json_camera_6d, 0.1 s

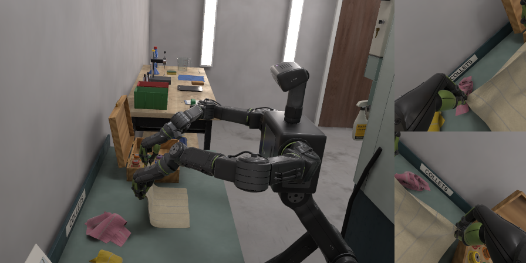R -207 130 1494, -20 92 32, -96 -12 -25, 0, tips 14 40 125, 24 47 125, 7 52 126, -10 43 56, -22 42 51. L -194 223 1253, -21 91 36, 97 23 0, 0, tips 15 -44 125, 24 -50 126, 6 -48 127, -10 -43 56, -22 -42 51. Base. Camera 792, 7 -94 -35
{"right": {"position": [-0.207, 0.130, 1.494], "rotation": [0.193, 0.362, -0.912, -0.960, -0.123, -0.252], "gripper": 0.000, "thumb": [0.014, 0.040, 0.125], "index": [0.024, 0.047, 0.125], "middle": [0.007, 0.052, 0.126], "ring": [-0.010, 0.043, 0.056], "little": [-0.022, 0.042, 0.051]}, "left": {"position": [-0.194, 0.223, 1.253], "rotation": [0.086, -0.349, 0.933, 0.973, 0.229, -0.004], "gripper": 0.000, "thumb": [0.015, -0.044, 0.125], "index": [0.024, -0.050, 0.126], "middle": [0.006, -0.048, 0.127], "ring": [-0.010, -0.043, 0.056], "little": [-0.022, -0.042, 0.051]}, "base": [0.000, 0.000, 0.000]}

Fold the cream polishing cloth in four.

{"right": {"position": [-0.211, 0.132, 1.498], "rotation": [0.192, 0.362, -0.912, -0.960, -0.125, -0.252], "gripper": 0.000, "thumb": [0.019, 0.074, 0.108], "index": [0.018, 0.032, 0.117], "middle": [0.005, 0.036, 0.117], "ring": [-0.010, 0.042, 0.056], "little": [-0.021, 0.041, 0.051]}, "left": {"position": [-0.197, 0.226, 1.251], "rotation": [0.084, -0.344, 0.935, 0.973, 0.230, -0.002], "gripper": 0.000, "thumb": [0.019, -0.080, 0.107], "index": [0.019, -0.032, 0.118], "middle": [0.004, -0.032, 0.115], "ring": [-0.010, -0.043, 0.056], "little": [-0.022, -0.042, 0.051]}, "base": [0.000, 0.000, 0.000]}
